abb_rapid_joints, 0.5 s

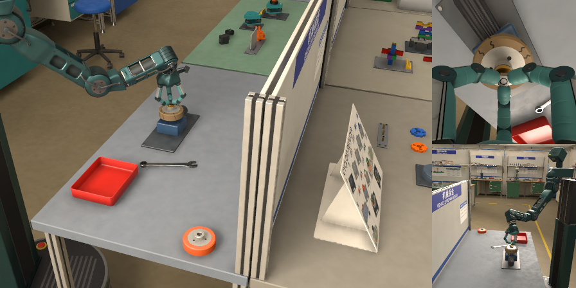R joints -23 40 69 39 -94 109, 547 270 131, 5 3 -100, 18 -98 -2, 13, tips 0 -15 135, 13 7 136, -12 7 136. Torso joints 762. Base. Camera 715 -1416 1059, 1 83 -55, 100 0 2
MoveAbsJ [-22.7,40.1,68.9,39.1,-94.2,109.4], vmax, fine, tool0;
g_MoveTo 12.7;
Set_thumb [0.0,-15.1,135.5];
Set_index [12.5,7.2,136.2];
Set_middle [-12.4,7.2,136.2];
Set_torso [762.4];
Set_base [0.0,0.0,0.0];

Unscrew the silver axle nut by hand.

MoveAbsJ [-24.6,59.2,30.1,30.7,-113.1,51.4], vmax, fine, tool0;
g_MoveTo 0.0;
Set_thumb [0.0,-12.0,133.4];
Set_index [7.5,4.2,132.2];
Set_middle [-6.4,4.2,132.2];
Set_base [0.1,0.0,0.0];
